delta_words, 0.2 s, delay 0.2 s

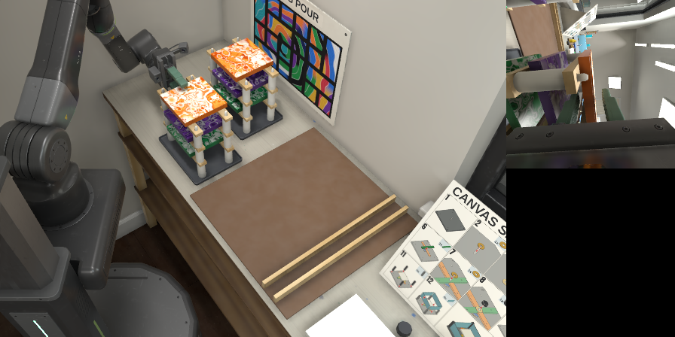R -183 918 1010, 57 1 -82, 1 -100 -1, 35. Base. Camera 1919, 0 78 63, 100 0 0

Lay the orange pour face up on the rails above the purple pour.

R left 8 up 2 away 12 tipaway 9 tipleft 7 B500500500
